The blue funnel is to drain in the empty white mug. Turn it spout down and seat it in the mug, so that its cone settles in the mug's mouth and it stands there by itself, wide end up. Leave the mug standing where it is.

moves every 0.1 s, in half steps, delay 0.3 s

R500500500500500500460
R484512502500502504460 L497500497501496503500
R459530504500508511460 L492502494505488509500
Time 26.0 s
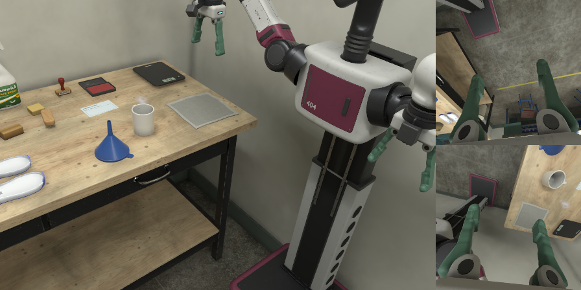C535 R497608516500600500436500577100e522567568 L598622396500600500564500423100e658563402

R438546506497512516500 L484502491507482514500
R423556505497514521460 L480502487509478515500
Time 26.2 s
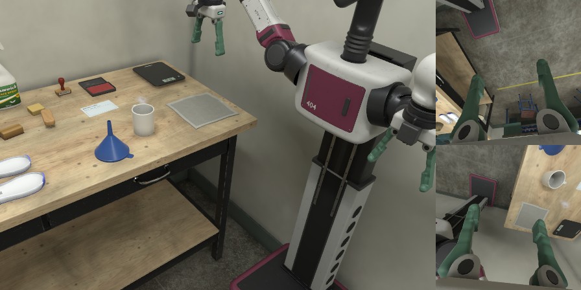C535 R496609516499600500437499577100e521568568 L598622396499600500565501424100e658563402

R419562506496514524460 L480502487509474515500
R420562504495514526500 L480504487511474516500
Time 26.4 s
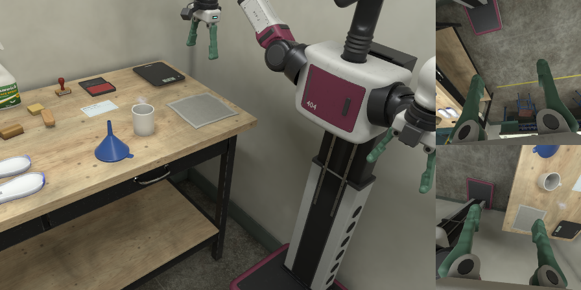C535 R489614517493600499440496580090e517572569 L597622395494600503570506429100e659567399

R419562499495514526500 L479502488512474516500
R422562498493514525500e483532503 L479502488514474517500
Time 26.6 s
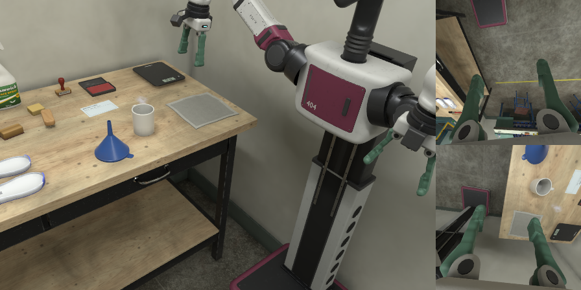C535 R480621517485599499445493583072e513579571 L594622394488599506576513436100e661571396

R425562495492514527500e481546504 L479504488515474515500
R429560493490514526500 L479506488516474514500
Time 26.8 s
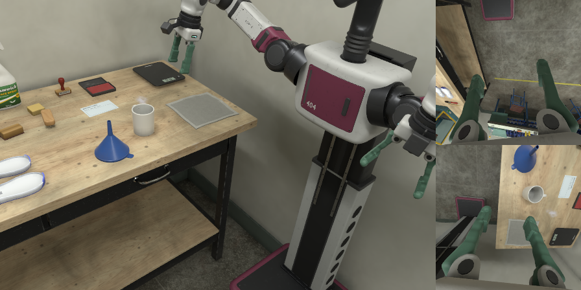C535 R471628517475597498451490586054e509585572 L592623392480598509581521445100e662576392

R430560491490514526500 L476506489518474513500
R432560491490512526500 L474504490518476513500e488576464
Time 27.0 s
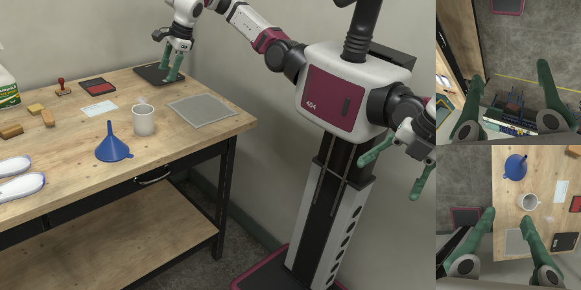C535 R463635517466594496457488589050e507590572 L589623391473596513584530455100e662582389

R437556489489512526500 L473504492518476513500e493546477
R443552486489512526500 L473506492521476512500e502516496
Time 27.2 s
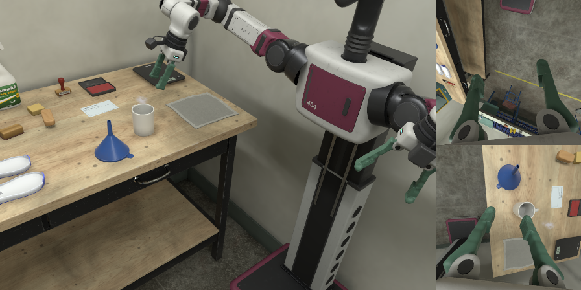C535 R455642516457590495463487592050e504600572 L587624390467593516587537466100e662589385

R449550486489512526500 L476506494522476510500e496530489
R454550486486512527500 L476504496524476511500e484552477
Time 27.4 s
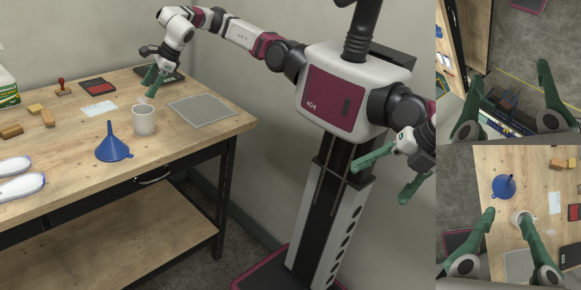C535 R448648515449586493468488594050e503607572 L583624389461590520587543477100e661595383

R457548483486510527500 L471504496525478509500e478562475
R461544480487510525500 L469506495525480507500
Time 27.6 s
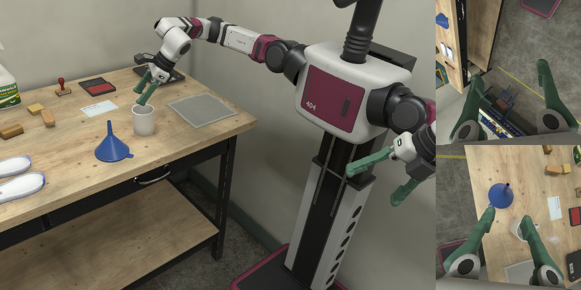C535 R442654514441580492473489596050e501616571 L581625388456586524587548490100e661598382

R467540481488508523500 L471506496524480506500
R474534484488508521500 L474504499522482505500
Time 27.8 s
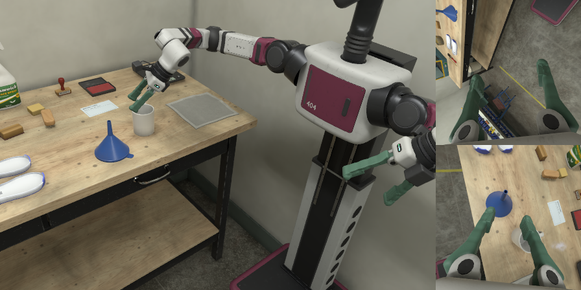C535 R437660512433573491478492597050e502623570 L578625388450582528586551502100e659605379

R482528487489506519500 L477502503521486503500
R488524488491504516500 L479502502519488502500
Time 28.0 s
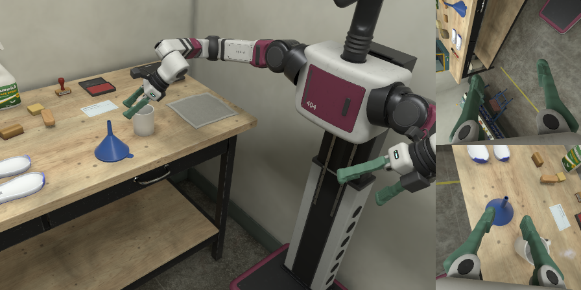C535 R433664510426567490482495598050e502631568 L574626387446578531584552514100e656611377

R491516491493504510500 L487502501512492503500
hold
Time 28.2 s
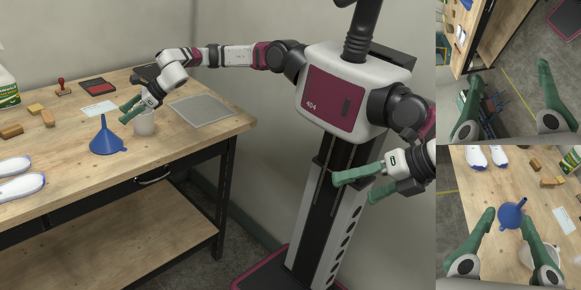C535 R431668508422561489485498599050e504637567 L572626387444575535583552523100e653616376

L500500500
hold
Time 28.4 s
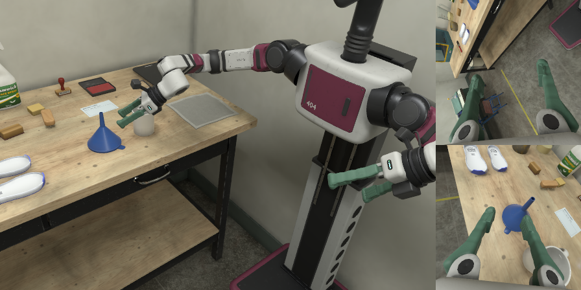C535 R430670507419557489486500599050e504640566 L570627387442572537581551529100e652618376

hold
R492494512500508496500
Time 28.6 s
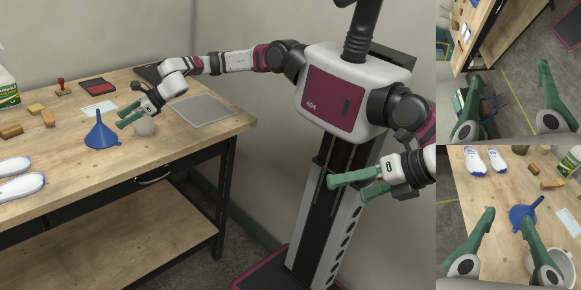C535 R430670507419557489486500599050e505640566 L570627387441572537581551529100e652618376

R477488531500522491500
R470484543499530487500
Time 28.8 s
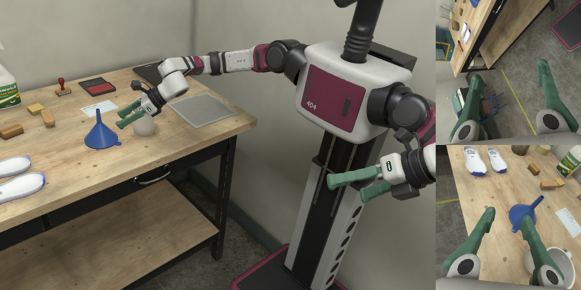C535 R430670507419557489486500599050e505640566 L570627387441572536581551529100e652618376

R469482545500530485500
R467488540499530487500
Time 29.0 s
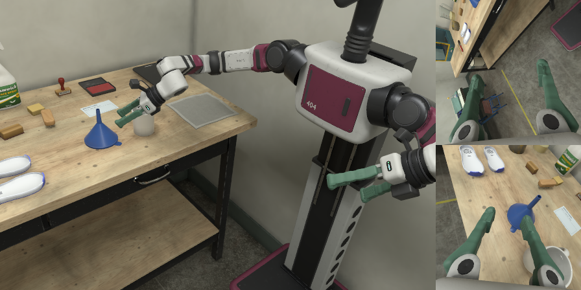C535 R428668511420560495494501600050e503639565 L570627387441572536581551529100e652618376

R468500534499532487482
R463522525500524489500
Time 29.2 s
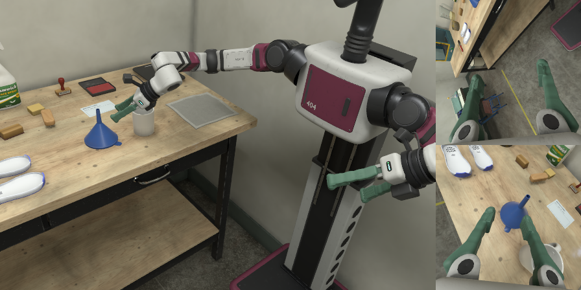C535 R424666516424564504506501600050e500637563 L570627387441572536581551529100e652618376

R453542516502510496500
R451548511
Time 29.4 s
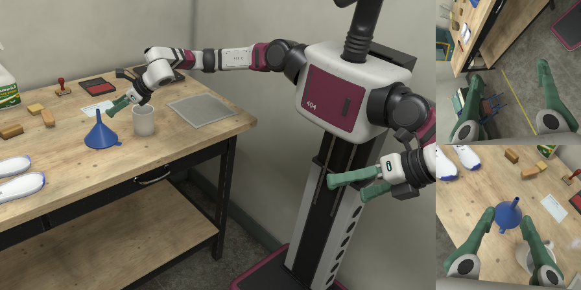C535 R420666520428569513518501598050e498637559 L570627388441572536581551529100e652618376

R457542509
R466534507
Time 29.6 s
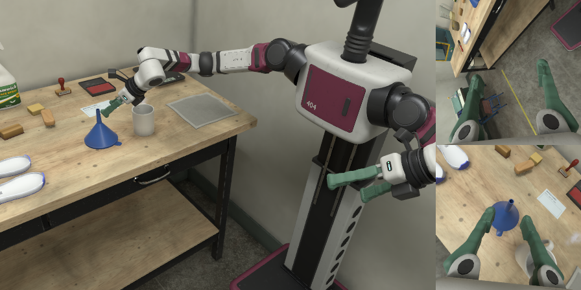C535 R415671522431570516523500597050e496639554 L570627387441572536581551529100e652618376

R476524505
R486514502
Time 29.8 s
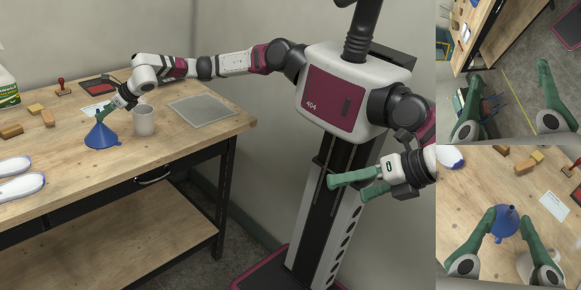C535 R410676523431570517523500597037e496641551 L570627387441572536581551529100e652618376

hold
R500500500
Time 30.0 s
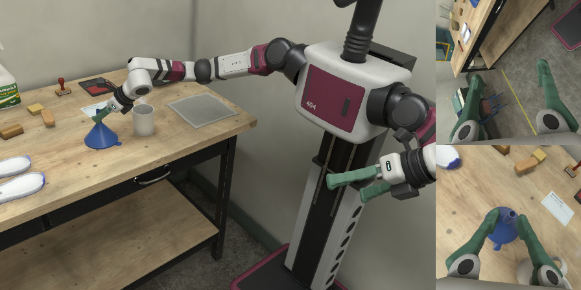C535 R407679523431570516523500597032e495642549 L570627387441572536581551529100e652618376

R500500500500500500468
hold
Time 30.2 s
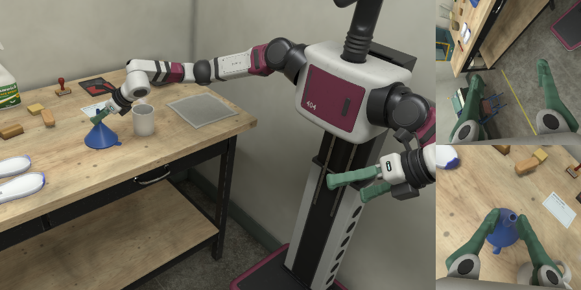C535 R407679523430570516523500597032e495642548 L570627387441572536581551529100e652618376

hold
hold
hold
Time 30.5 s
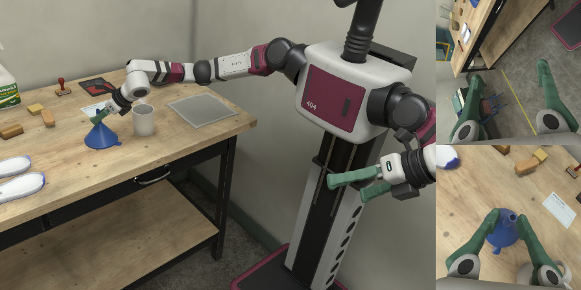C535 R407679523430570516523500597032e495642548 L570627387441572536581551529100e652618376

R502500501
hold
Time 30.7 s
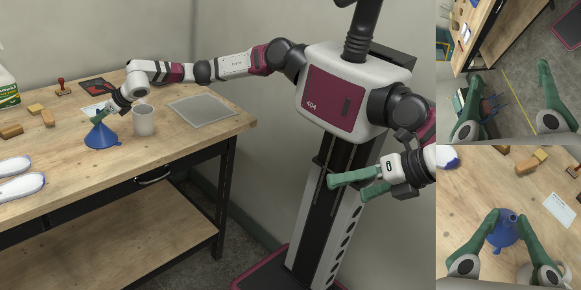C535 R406679523430570516523500597028e495642548 L570627387441572536581551529100e652618376

hold
hold
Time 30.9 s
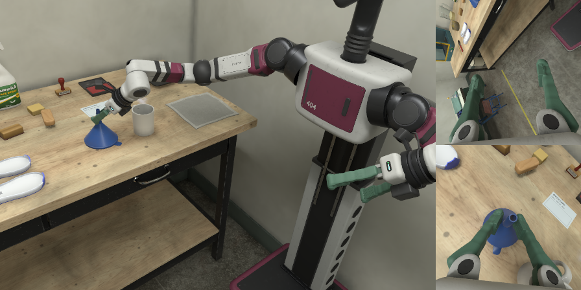C535 R407679523430570516523500597017e495642548 L570627387441572536581551529100e652618376

hold
hold
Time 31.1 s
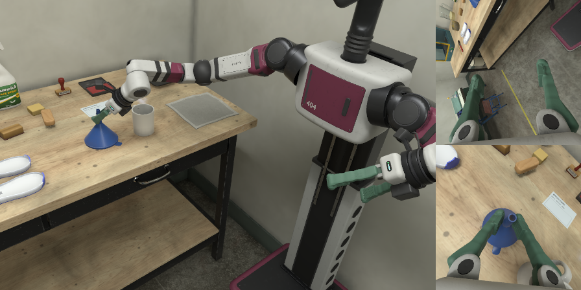C535 R407679523430570516523500597016e495642548 L570627387441572536581551529100e652618376

hold
R500500500500500500510
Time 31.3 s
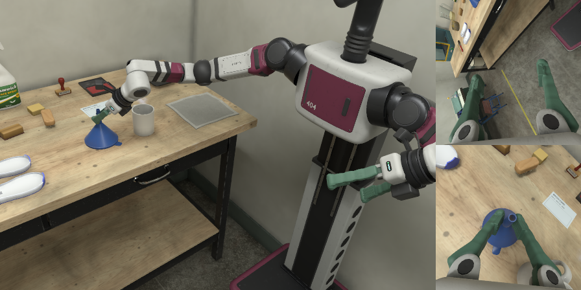C535 R407679523430570516523500597016e495642548 L570627387441572536581551529100e652618376

hold
hold
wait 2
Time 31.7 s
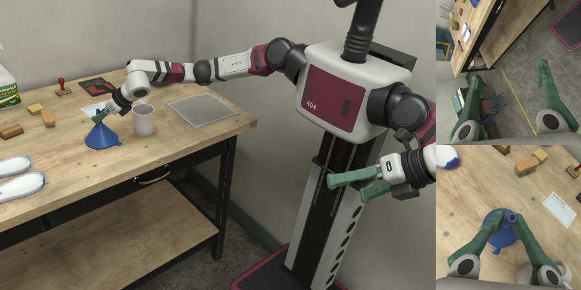C535 R407679523430570516523500597018e495642548 L570627387441572536581551529100e652618376

hold
R497500501
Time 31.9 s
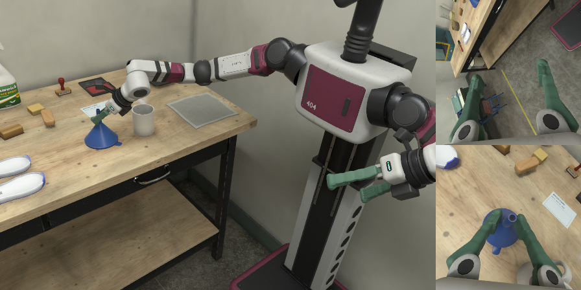C535 R407680523430570516523500597026e495642548 L570627387441572536581551529100e652618376

R488500503499500502500
R479500502
R486502502
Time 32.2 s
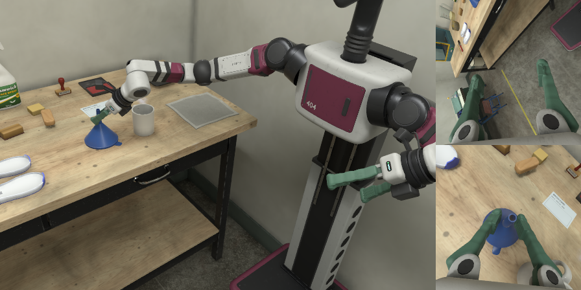C535 R407680523430570516523500597026e495642548 L570627387441572536581551529100e652618376

R496500500
hold
